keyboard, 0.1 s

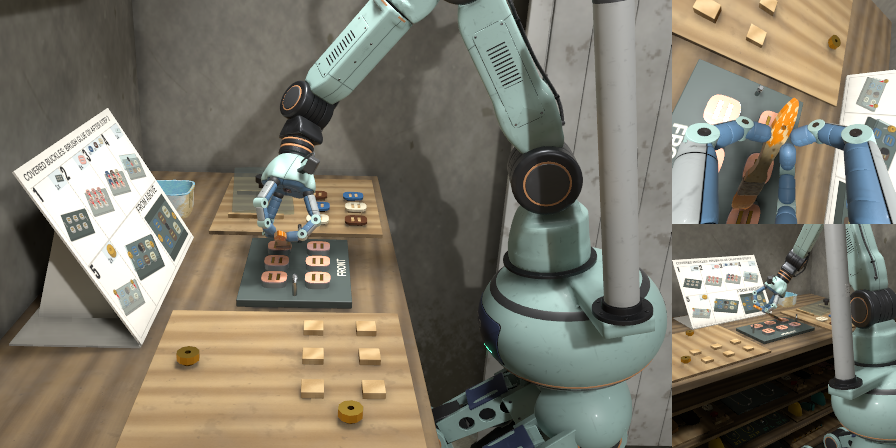R -91 447 1093, -18 79 -59, -98 -11 15, 17, tips 0 -23 132, 14 8 130, -7 8 130. Base. Camera 539, 1 36 93, 100 -3 0

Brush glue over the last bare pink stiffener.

> a11 r2 s1 x15
